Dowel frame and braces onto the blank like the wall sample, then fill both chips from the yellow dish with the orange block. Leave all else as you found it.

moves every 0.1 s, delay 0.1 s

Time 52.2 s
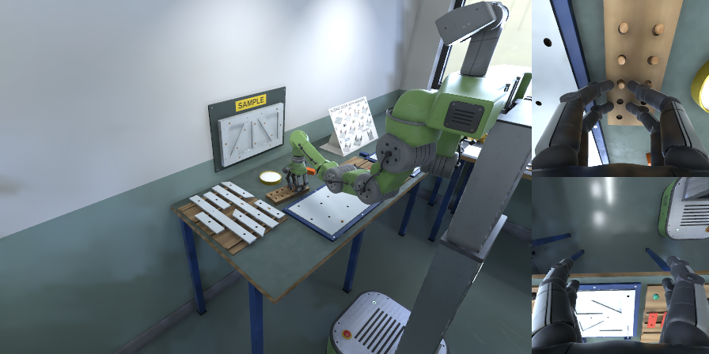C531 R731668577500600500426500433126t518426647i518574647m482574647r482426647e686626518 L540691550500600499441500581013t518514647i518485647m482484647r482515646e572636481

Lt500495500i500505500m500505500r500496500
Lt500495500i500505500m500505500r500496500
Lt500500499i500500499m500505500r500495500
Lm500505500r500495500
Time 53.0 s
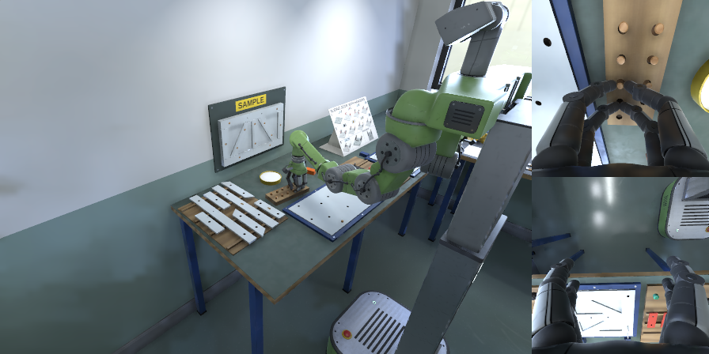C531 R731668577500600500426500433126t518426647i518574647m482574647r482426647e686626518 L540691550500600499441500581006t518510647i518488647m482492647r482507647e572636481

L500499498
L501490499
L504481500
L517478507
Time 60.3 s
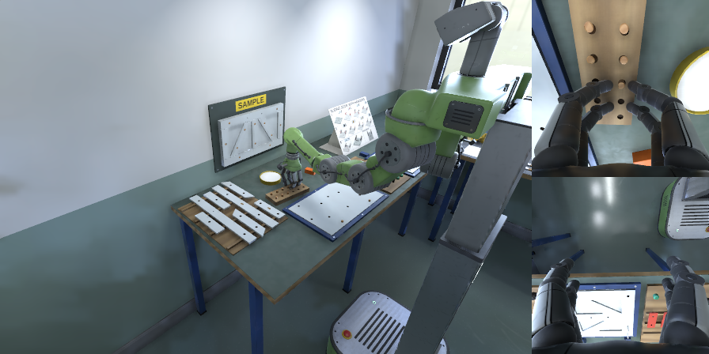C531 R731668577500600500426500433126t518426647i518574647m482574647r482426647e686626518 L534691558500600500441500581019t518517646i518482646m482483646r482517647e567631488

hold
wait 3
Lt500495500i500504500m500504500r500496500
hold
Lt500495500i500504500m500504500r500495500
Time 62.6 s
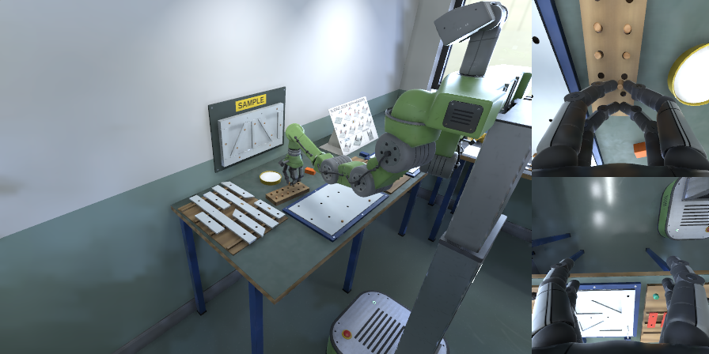C531 R731668577500600500426500433126t518426647i518574647m482574647r482426647e686626518 L539684555499600500441499581006t518510647i518488646m482493646r482506646e571632485

L550493472t500495498i500506498m500505498
L552498470r500494498
L552500470
L552500470m500506498
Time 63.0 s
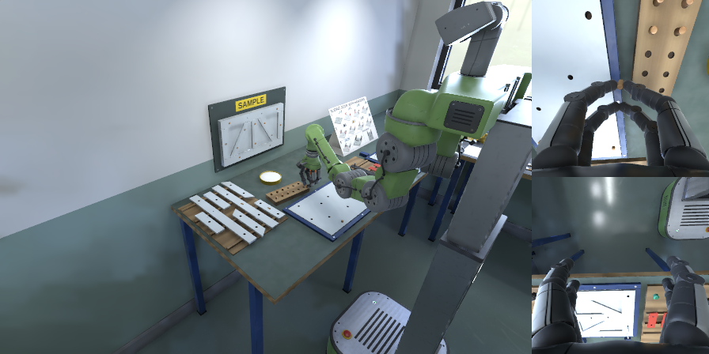C531 R732668577500600500426500433126t518426647i518574647m482574647r482426647e686626518 L560682543499600501441499581006t518510647i518488646m482493646r482505646e582640472

L552499471
L553500471
L553501470
L552504470
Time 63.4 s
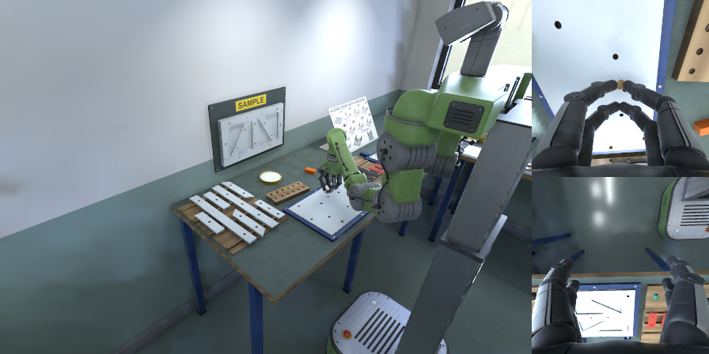C531 R731668577500600500426500433126t518426647i518574647m482574647r482426647e686626518 L581682531499600501441499581006t518510647i518488647m482493646r482505646e592644458

L550508472
L541514476
L528520483
L515518491
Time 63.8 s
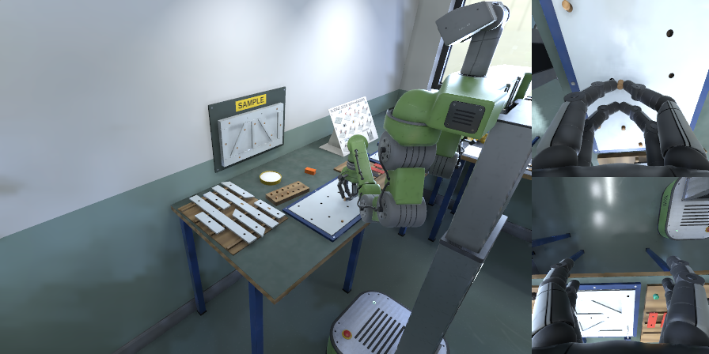C531 R731668577500600500426500433126t518426647i518574647m482574647r482426647e686626518 L598687522499600500441499581006t518510647i518488647m482493646r482505646e596649449

L506510496t500496498i500505498m500504498r500496498
L501502498500500499500
L500500499
hold
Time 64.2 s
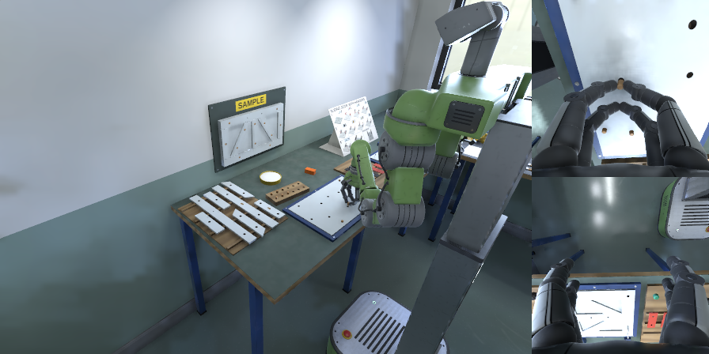C531 R731668577500600500426500433126t518426647i518574647m482574647r482426647e686626518 L599690521500600500441500581006t518510646i518488646m482493646r482505646e596651448

hold
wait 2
L499501499
L499503499
L499504499
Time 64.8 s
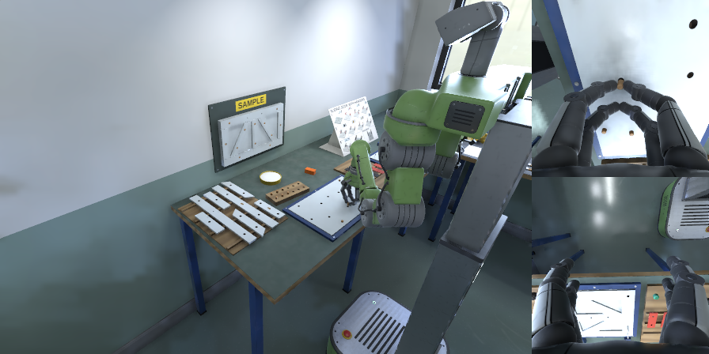C531 R731668577500600500426500433126t518426647i518574647m482574647r482426647e686626518 L599690521500600500441500581006t518510646i518488646m482493646r482505646e596651448

L500504499e500499499
L500505499e500499499
L500505499e500501499
L500504498e500503500
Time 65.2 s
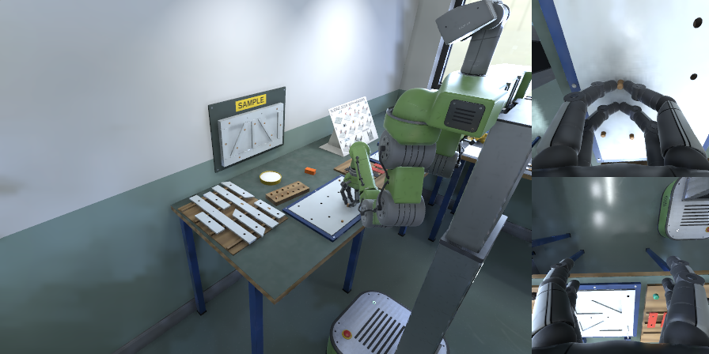C531 R731668577500600500426500433126t518426647i518574647m482574647r482426647e686626518 L599692521500600500441500581006t518510646i518488646m482493646r482505646e596652447

Le500501500
hold
L500500499
Lt500497499
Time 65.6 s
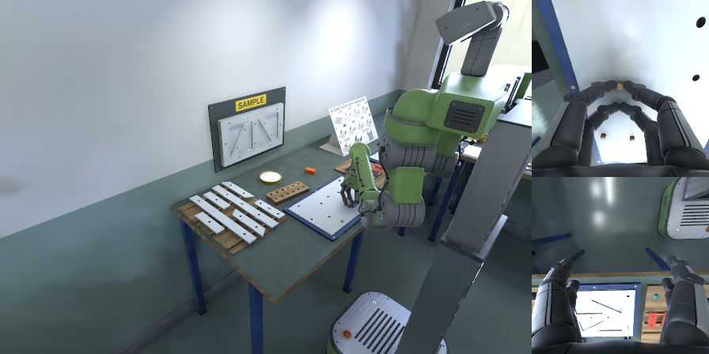C531 R731668577500600500426500433126t518426647i518574647m482574647r482426647e686626518 L599693521500600500441500581006t518510646i518488646m482493646r482505646e596652447

Lt500498499i500502499m500502499r500498499
Lt500501500i500500501m500499500r500501500
Li500499500
Lt500502500i500498500m500498500r500502500
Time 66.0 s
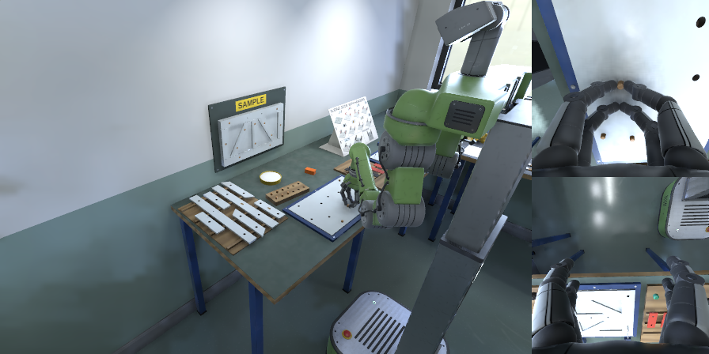C531 R731668577500600500426500433126t518426647i518574647m482574647r482426647e686626518 L599693521500600500441500581008t518512647i518488647m482492646r482507646e596652447

Lt500502500i500497500m500498500r500502500
Lt500504500i500496500m500497500r500504500
Lt500507500i500493500m500493500r500510500
Lt500507500i500492500m500493500
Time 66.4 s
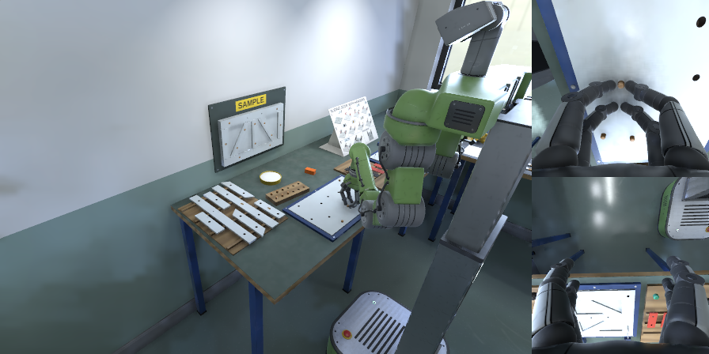C531 R731668577500600500426500433126t518426647i518574647m482574647r482426647e686626518 L599693521500600500441500581015t518516646i518484646m482488646r482511646e596652447

Lt500506500i500493500
Li500495501
L499492499t500499501i500500501
L499481499t500498500i500502500m500502500r500498500
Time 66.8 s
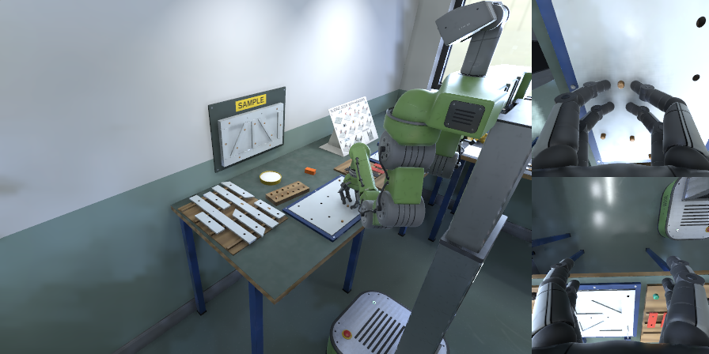C531 R731668577500600500426500433126t518426647i518574647m482574647r482426647e686626518 L599692521500600500441500581027t518521646i518478647m482483646r482517646e596651447

L489475503t500495499i500507498m500506498r500494498
L473477509t500495498i500507498m500506498r500494498
L459484513t500499500i500501500m500499500r500501500
L452492516t500501501i500499501m500495502r500505502
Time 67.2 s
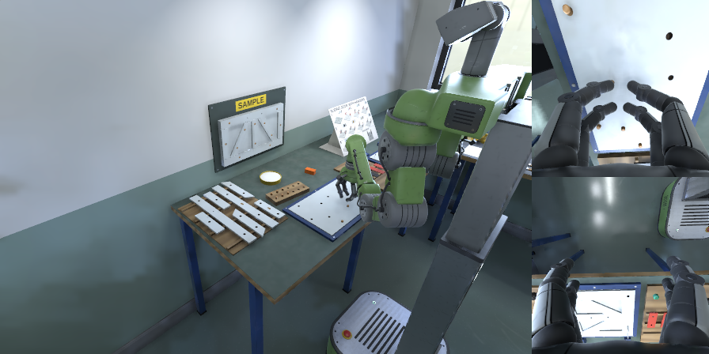C531 R732668577500600500426500433126t518426647i518574647m482574647r482426647e686626518 L590683524500600500441500581016t518516645i518484645m482488645r482512645e594645452

L450497517
L449498517
L449498516
L449499516
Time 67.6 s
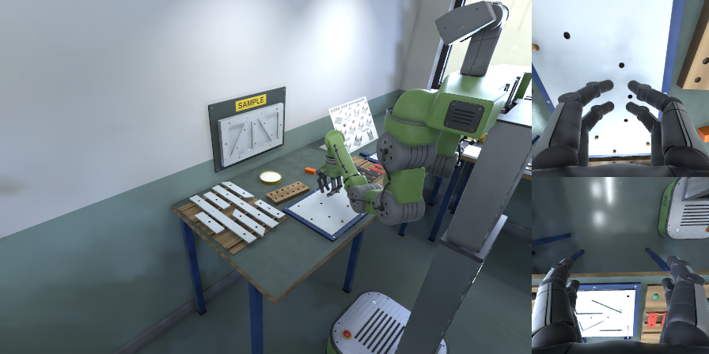C531 R731668577500600500426500433126t518426647i518574647m482574647r482426647e686626518 L569682532501600499441501581019t518518647i518482646m482483647r482517647e587642461

L449499517
L449499517
L449501517
L450503516
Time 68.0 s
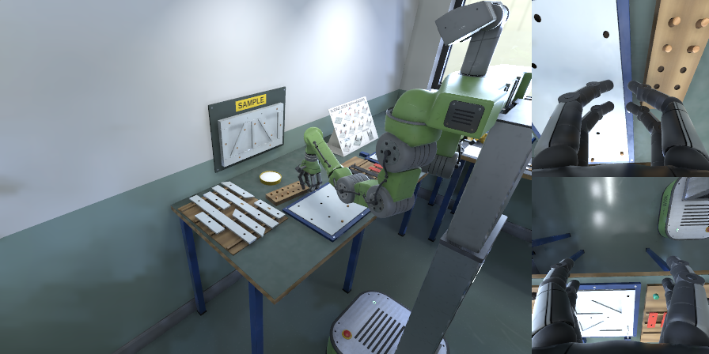C531 R731668577500600500426500433126t518426647i518574647m482574647r482426647e686626518 L548683540501600499441501581019t518518647i518482646m482483647r482517647e577638471

L457506514
L466508512
L479507507
L491503502
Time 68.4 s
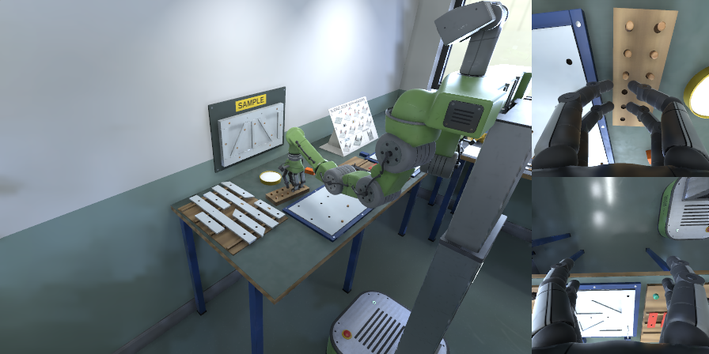C531 R731668577500600500426500433126t518426647i518574647m482574647r482426647e686626518 L533686545501600499441501581019t518518647i518482646m482483647r482517647e569635478

L498501499501501501500
hold
hold
hold
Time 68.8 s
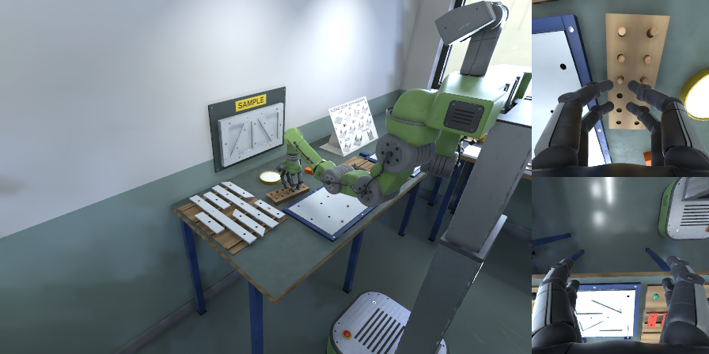C531 R731668577500600500426500433126t518426647i518574647m482574647r482426647e686626518 L533686545500600500442500581019t518518647i518482646m482483647r482517647e569635478

hold
L501500499
hold
L501500499
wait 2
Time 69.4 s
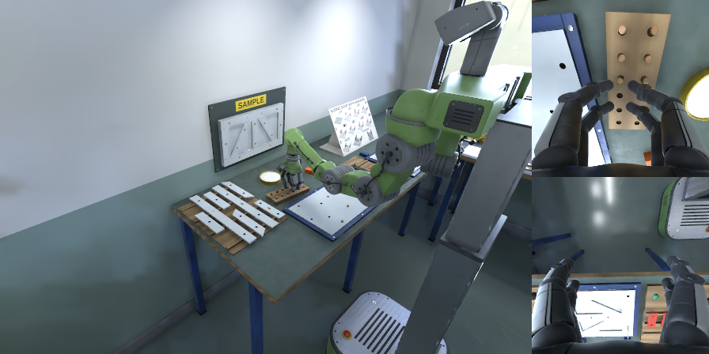C531 R731668577500600500426500433126t518426647i518574647m482574647r482426647e686626518 L533686545500600500442500581019t518518647i518482646m482483647r482517647e569636478

L500500499
L500504498
L500508497500499500500
L500511497
L500510498
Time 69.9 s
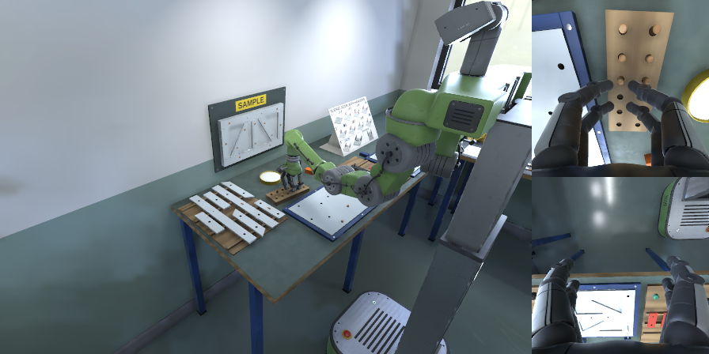C531 R731668577500600500426500433126t518426647i518574647m482574647r482426647e686626518 L533689545500600500441500581019t518518647i518482646m482483647r482517647e569637478

L500506499
hold
hold
Lt500497500i500502500m500503500r500497500
Lt500495500i500504500m500505500r500495500
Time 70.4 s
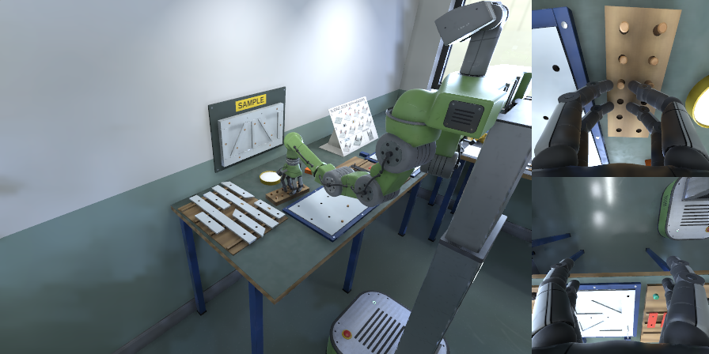C531 R731668577500600500426500433126t518426647i518574647m482574647r482426647e686626518 L533691545500600500441500581019t518517647i518482646m482483647r482517647e569638478

Lt500495500m500505500
Lt500495500i500504500m500505500r500495500
Lt500495500i500504500m500505500r500495500
Lt500495500i500504500m500505500r500495500
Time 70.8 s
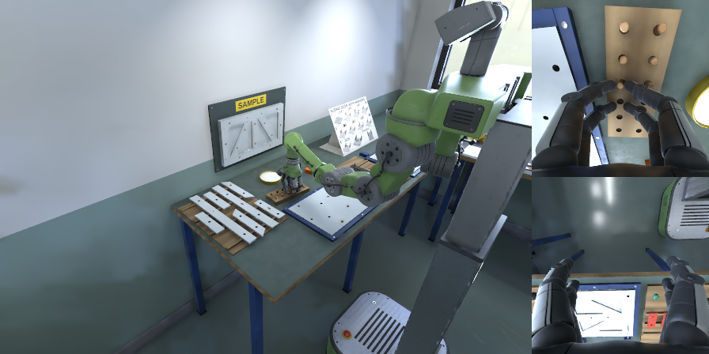C531 R731668577500600500426500433126t518426647i518574647m482574647r482426647e686626518 L533691545500600500441500581008t518511647i518486646m482488647r482511647e569638478

Lt500501500i500499500m500505500r500495500
Lt500498500i500501500r500497500
Lt500495498i500507498m500505498r500496498
Lt500493498i500509497m500506497r500495497
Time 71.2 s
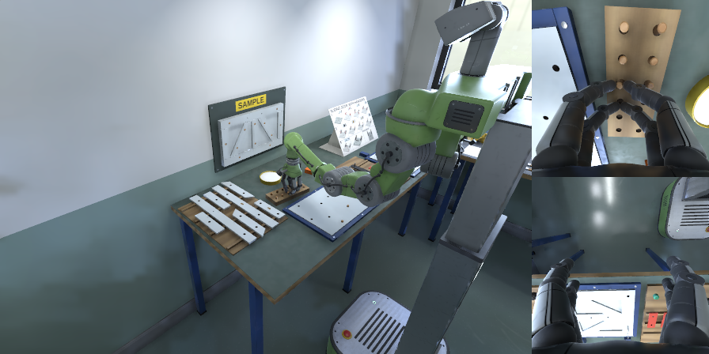C531 R731668577500600500426500433126t518426647i518574647m482574647r482426647e686626518 L533691545500600500441500581008t518510647i518486647m482493647r482507647e569638478

L500498498t500493497i500509497m500506497r500494497
L500489498i500508497
L503479496
L514477485
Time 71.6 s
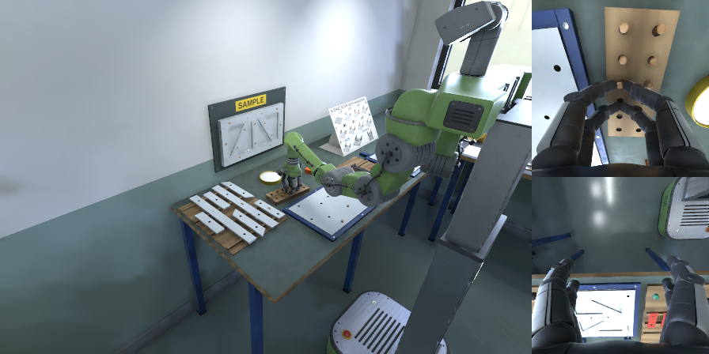C531 R731668577500600500426500433126t518426647i518574647m482574647r482426647e686626518 L533688545500600500441500581005t518509647i518488647m482494646r482506646e570636477

L527482472
L536490463
L539496460
L541499459
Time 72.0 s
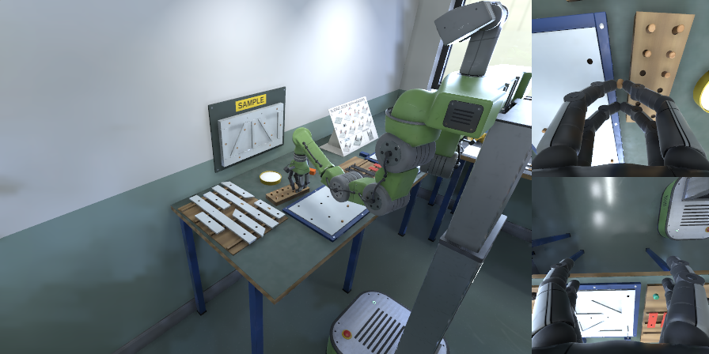C531 R731668577500600500426500433126t518426647i518574647m482574647r482426647e686626518 L544682533499600501441499581005t518509647i518488647m482494646r482506646e579641464

L540500459
L540501459
L540502459
L539506461
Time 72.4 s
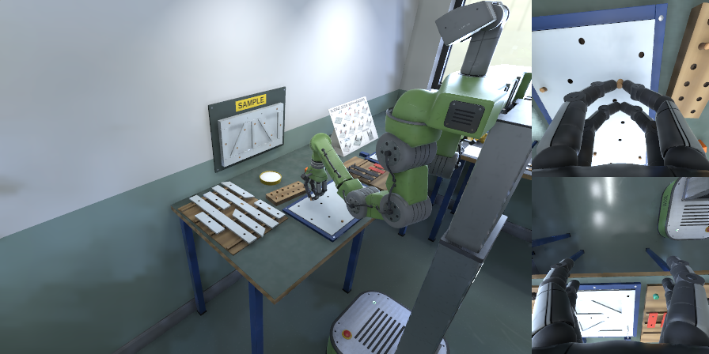C531 R731668577500600500426500433126t518426647i518574647m482574647r482426647e686626518 L561682517499600501441499581005t518509647i518488647m482494646r482506646e589644446

L536511464
L526517472
L516520483
L507515492
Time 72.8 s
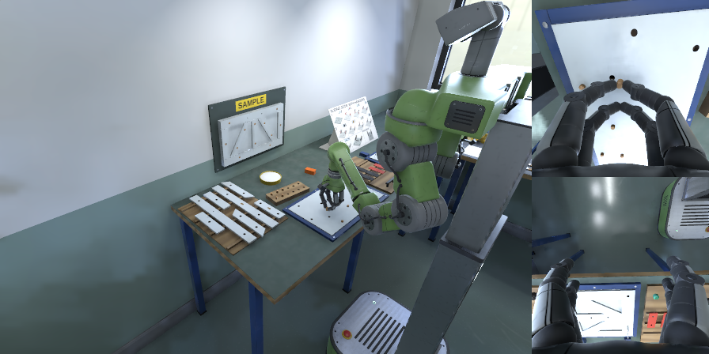C531 R732668577500600500426500433126t518426647i518574647m482574647r482426647e686626518 L573687504499600500441499581005t518509647i518488647m482494646r482506646e595649433

hold
Le502487495
hold
hold
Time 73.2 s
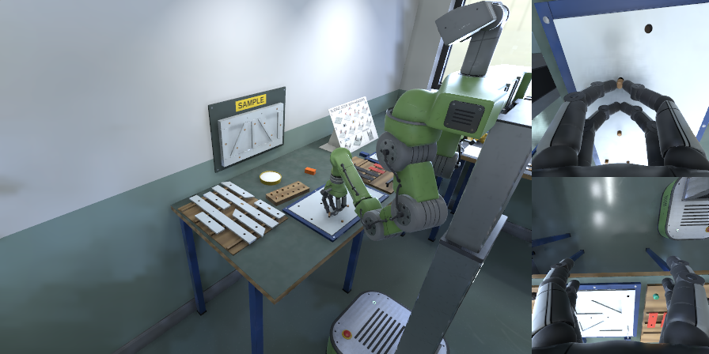C531 R731668577500600500426500433126t518426647i518574647m482574647r482426647e686626518 L574689503500600500441500581005t518509647i518488647m482494646r482506646e595650432

L500501499
L500503500
L500505500
L500506499
L500505499
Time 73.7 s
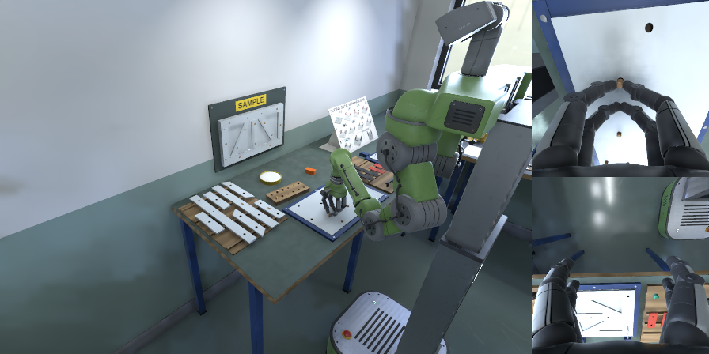C531 R731668577500600500426500433126t518426647i518574647m482574647r482426647e686626518 L574691503500600499441500581005t518509647i518488647m482494646r482506646e595651432

L500505499
L499505499
hold
hold
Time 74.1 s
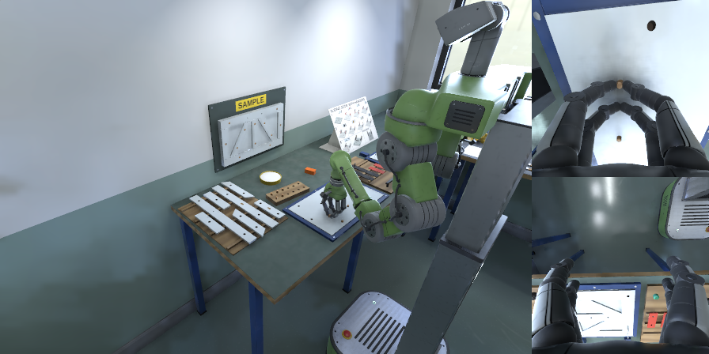C531 R731668577500600500426500433126t518426647i518574647m482574647r482426647e686626518 L574693503500600500441500581005t518509647i518487647m482494646r482506646e595652432

Lt500495498i500508497r500495498
L500501498t500498499i500503499m500502499r500498499
Lt500501500i500499500m500499500r500501500
Lt500501500m500499500
Lt500502500i500498500m500498500r500502500
Lt500503500i500498500m500498500r500502500
Lt500504500i500496500m500496500r500504500
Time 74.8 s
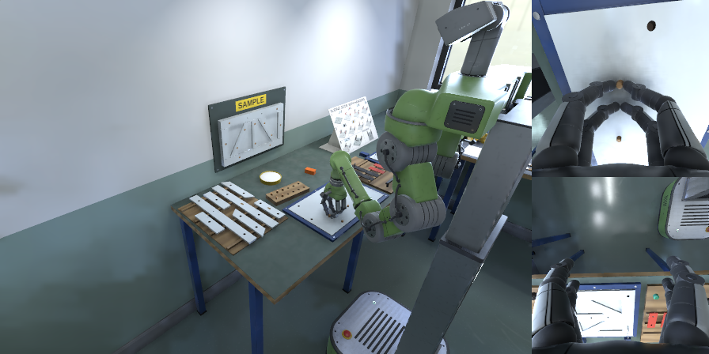C531 R731668577500600500426500433126t518426647i518574647m482574647r482426647e686626518 L574693503500600500441500581009t518511646i518486646m482492646r482509646e595652432

Lt500508500i500492500m500491500r500508500
Lt500508500i500491500
Lt500507500i500492500m500492500
Lm500494501r500504501
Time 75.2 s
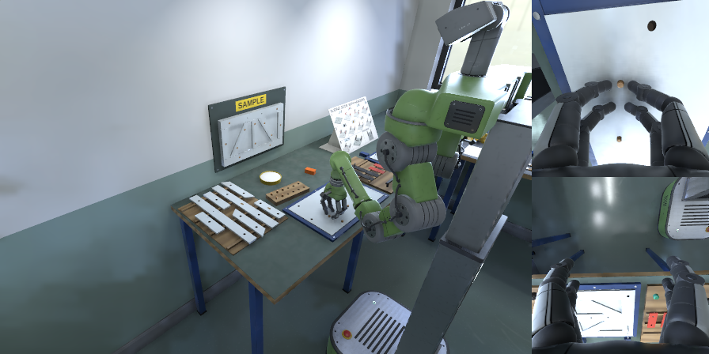C531 R731668577500600500426500433126t518426647i518574647m482574647r482426647e686626518 L574693503500600500441500581024t518519646i518478646m482484646r482515646e595652432

L500492499t500500501i500501501m500497501
L499481500t500498501i500503501m500500501r500502501
L490475509t500497500i500504500m500501500
L479477520i500502499m500502499r500498499
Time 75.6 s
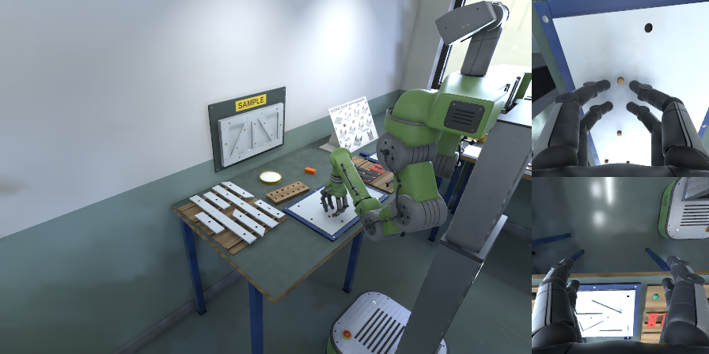C531 R731668577500600500426500433126t518426647i518574647m482574647r482426647e686626518 L573687504500600500441500581023t518518647i518479647m482482647r482518647e594648434

L470484530i500503500m500501500r500500499
L465492535r500501500
L463497536r500501500
L463498536
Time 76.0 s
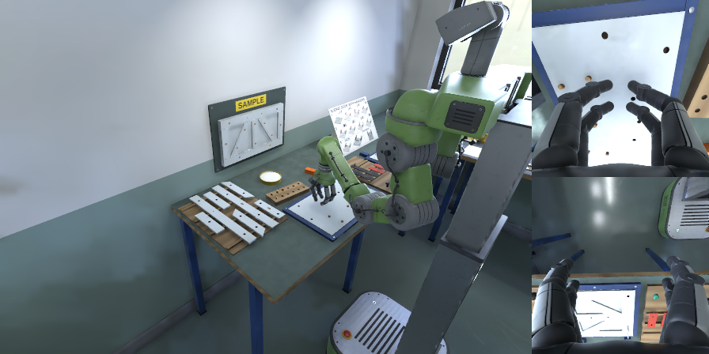C531 R731668577500600500426500433126t518426647i518574647m482574647r482426647e686626518 L560683518500600499441501581019t518518647i518482647m482483647r482518646e587644451

L463498537
L463498537
L463499537
L463500537
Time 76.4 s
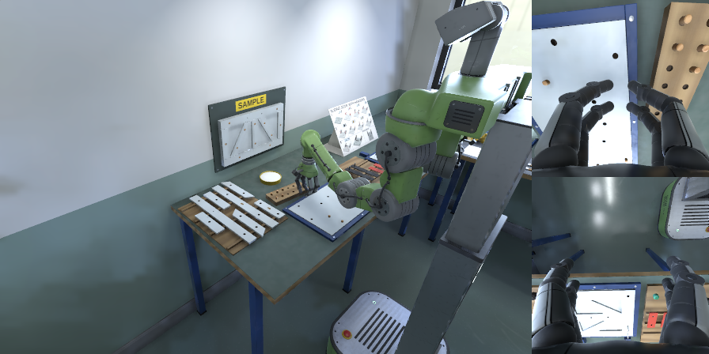C531 R731668577500600500426500433126t518426647i518574647m482574647r482426647e686626518 L545683534501600498441502581019t518517647i518482647m482483647r482517646e577639468

L463501536
L464503535
L469506531
L476509524502501501500
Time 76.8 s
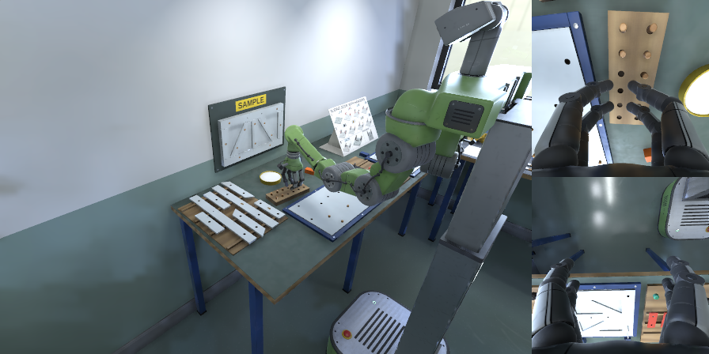C531 R731668577500600500426500433126t518426647i518574647m482574647r482426647e686626518 L531684549501600498441502581019t518517647i518482647m482483647r482517646e567632483

L486507514
L494503505502500501500
hold
hold
